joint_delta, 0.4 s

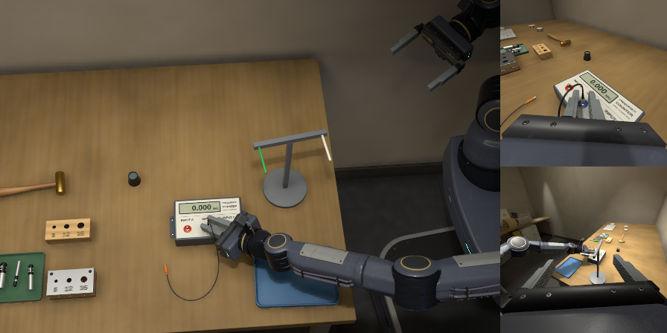R joints 30 -45 -20 140 56 61 74, 280 -269 1192, 89 40 -22, 41 -91 1, 110. L joints -5 91 29 38 22 9 94, 775 -135 866, 64 -64 -42, -73 -68 -8, 17. Torso joints 528. Camera 830 564 2423, -10 -47 -88, -98 20 1

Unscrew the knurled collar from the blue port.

R500499500500500500500500 L494550502342465722450483
